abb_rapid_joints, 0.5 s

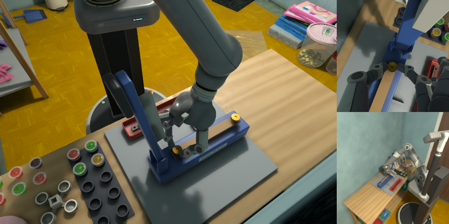R joints 6 48 38 107 -90 66 -157, 606 105 115, 22 -38 -90, -82 -56 3, 22, tips 0 -25 175, 30 117 163, 0 20 178, -30 116 164. Torso joints 798. Base. Camera 893 -7 686, -58 17 -80, 28 96 0
MoveAbsJ [6.2,47.6,37.5,106.9,-89.7,66.2,-157.1], vmax, fine, tool0;
g_MoveTo 21.8;
Set_thumb [0.0,-25.3,175.1];
Set_index [30.3,116.5,162.8];
Set_middle [0.0,19.8,177.7];
Set_ring [-30.3,115.8,163.8];
Set_torso [798.3];
Set_base [0.0,0.0,0.0];

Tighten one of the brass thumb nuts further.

MoveAbsJ [3.4,50.5,35.9,99.0,-83.5,74.7,-152.0], vmax, fine, tool0;
g_MoveTo 6.1;
Set_thumb [0.0,-12.3,170.7];
Set_index [30.3,103.9,171.2];
Set_middle [0.0,-1.4,169.1];
Set_ring [-30.3,100.3,173.8];
